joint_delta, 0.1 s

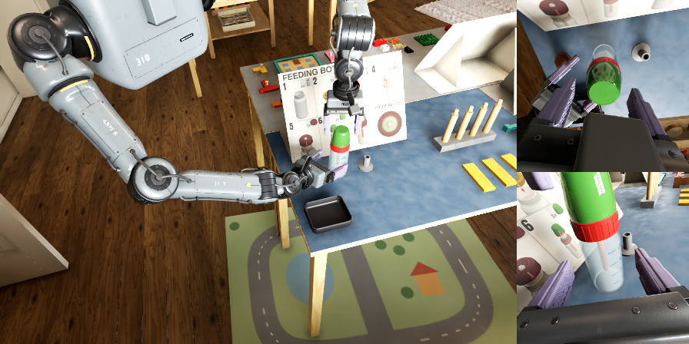R joints 43 4 -93 61 -3 19 -138, 423 249 838, 8 96 -26, 100 -8 0, 86. L joints 94 53 -113 111 -71 -4 -88, 428 285 943, 0 0 -100, 82 57 0, 76. Torso joints 557. Base. Camera 815 -419 1592, -52 47 -72, 74 67 -9

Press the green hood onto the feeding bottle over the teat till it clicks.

R507581501596497487503500 L569505484527475544521501 B500500500
